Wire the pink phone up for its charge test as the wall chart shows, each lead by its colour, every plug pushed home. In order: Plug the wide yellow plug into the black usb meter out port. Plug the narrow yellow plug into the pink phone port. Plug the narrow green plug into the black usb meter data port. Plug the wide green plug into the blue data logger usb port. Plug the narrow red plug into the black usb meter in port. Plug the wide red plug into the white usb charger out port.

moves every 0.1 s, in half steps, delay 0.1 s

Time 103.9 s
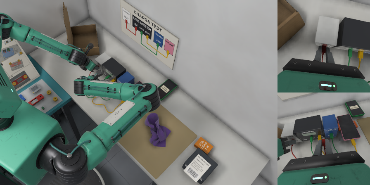C557 R470802460555564554570500429012e516730393 L447812497537586536570500429015e346720482

hold
hold
L503496503
L499496497
L497496497
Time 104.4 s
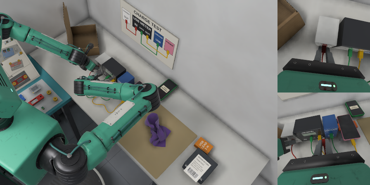C557 R470802460555564553570500429012e516730393 L447812497537586536570500429015e345720482

hold
hold
L500496496500500500513
hold
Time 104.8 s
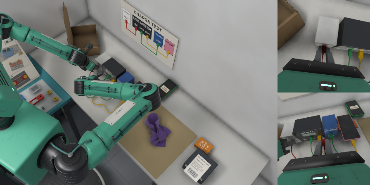C557 R471802460555564553570500428012e516730393 L447812496538585537570500429018e345720482

hold
hold
L493482495
L485452488503498499500e482470502
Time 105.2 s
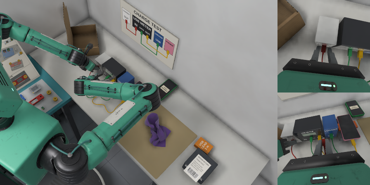C557 R470802460555564553570500429012e516730393 L446812496538585537570500429028e345720482

Re500500500 L475424488506496496508e466458500
L464416493507490492500e448464497
R483504517 L456412498511486489500e440468494
R456514552 L452408501516484487500
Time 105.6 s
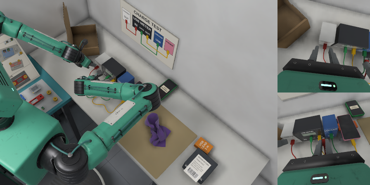C557 R470802460555564553570500428012e515731394 L440796495539581543574500432036e332711481

R439520573499502502500 L451406504518484488500
R435524578 L450408506516484487500
R448522568502500501500 L451406504518484488500
R467520552 L450406502518482488500
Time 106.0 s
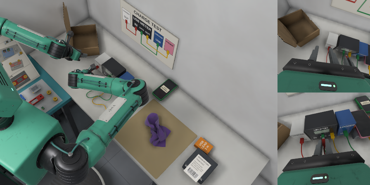C557 R458807476555565552569499428012e499737404 L429776496541571557581500442036e318705478

R489518534 L463426501514486491500
R505516521502500501500 L486464499
R512514513 L499492497502498501500
L503500499
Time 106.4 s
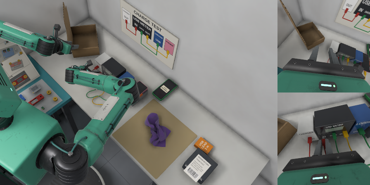C557 R456811483556564553569500427012e495740405 L422763496540564566586500448036e313703476

hold
hold
hold
hold
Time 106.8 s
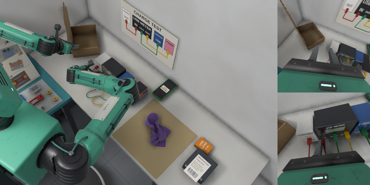C557 R456812484555564553569500428012e495740405 L422764497540564566586500449036e313703476

R507502498
R510504502
R508502501
hold
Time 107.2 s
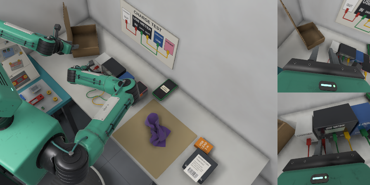C557 R458813484555564553569500427012e495740405 L422764497540564566586500449036e313703476

hold
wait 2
R501496498
R502496501e497494503
R505498504
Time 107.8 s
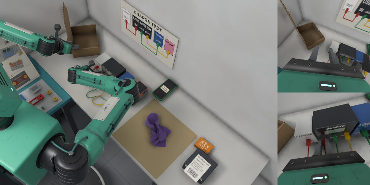C557 R458813485555564553569500428012e495739405 L422764497540564566586500448036e313703476

R507498505
R509498505
R510498506
R513498510
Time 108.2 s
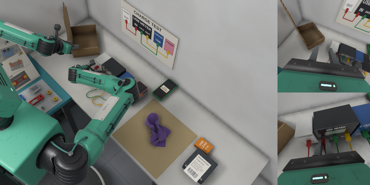C557 R458813485555565553569500428012e495739405 L422764496540564566586500449036e313703476

R515498510
R518498514
hold
hold
